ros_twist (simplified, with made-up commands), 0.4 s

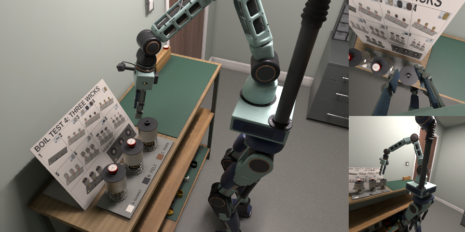R 435 296 225, 16 11 -98, 53 -85 -1, 50. Base. Camera -32 1083 1004, 28 -69 -67, -93 -38 0

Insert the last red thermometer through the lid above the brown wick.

twist: {linear: {x: 0.078, y: -0.293, z: -0.020}, angular: {x: 0.00, y: -0.02, z: -0.31}}
gripper: {position: 0.050}
cmd_vel: {linear: {x: 0.000, y: 0.000}, angular: {z: 0.000}}
